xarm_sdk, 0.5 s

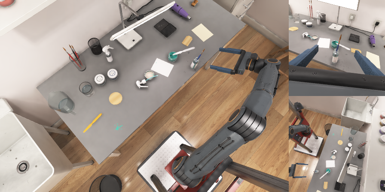R 424 -584 973, 87 24 -42, 27 -96 0, 128. Camera 322 107 1906, 24 -22 -95, -69 -72 -1
arm.set_servo_cartesian([424.1, -584.1, 972.6, -179.4, -65.1, 14.8])
arm.set_gripper_position(850)

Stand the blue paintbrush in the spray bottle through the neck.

finish()
